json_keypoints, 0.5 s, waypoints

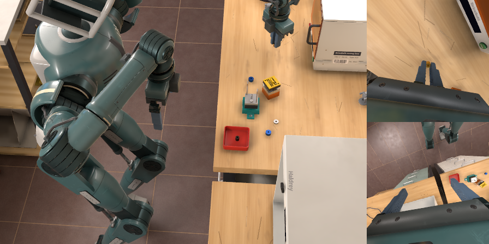R 320 -206 372, 0 0 -100, 0 100 0, 110. L 564 384 56, 0 1 -100, 69 -73 0, 11. Base. Camera 586 -1044 1448, -15 59 -79, 98 20 -4
{"right": {"points": [319.5, -206.6, 492.5, 319.5, -271.3, 372.3, 319.6, -141.3, 372.6]}, "left": {"points": [563.6, 383.2, 176.4, 574.2, 372.9, 56.4, 553.1, 395.2, 56.5]}, "base": [0.0, 0.0, 0.000]}

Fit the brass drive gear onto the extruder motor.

{"right": {"points": [319.5, -206.9, 492.3, 319.5, -271.5, 372.2, 319.6, -141.5, 372.5]}, "left": {"points": [538.2, 253.7, 222.2, 540.7, 243.4, 102.2, 536.5, 263.0, 102.1]}, "base": [-0.2, 0.0, 0.000]}
